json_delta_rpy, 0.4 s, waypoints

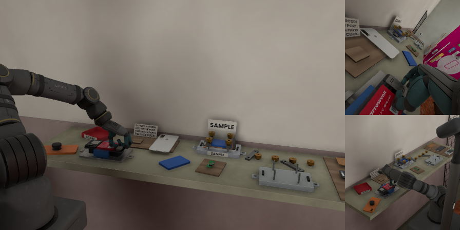R 493 -67 32, 11 0 -99, -3 -100 -1, 10, tips 14 21 90, 15 51 91, 5 37 62. Base. Camera -526 -501 512, 93 23 -30, 24 -97 2

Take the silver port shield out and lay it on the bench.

{"arm": {"position": {"x": 0.0, "y": 0.3, "z": -0.7}, "rotation": {"roll": -0.1, "pitch": 0.0, "yaw": 0.0}, "grip": 0.06, "thumb": {"thumb_x": 0.0, "thumb_y": 4.4, "thumb_z": -1.1}, "index": {"index_x": 0.9, "index_y": -3.2, "index_z": -1.2}, "middle": {"middle_x": 0.0, "middle_y": 0.1, "middle_z": -5.2}}, "base": {"forward": -0.2, "left": 0.0, "turn_left": 0.0}}
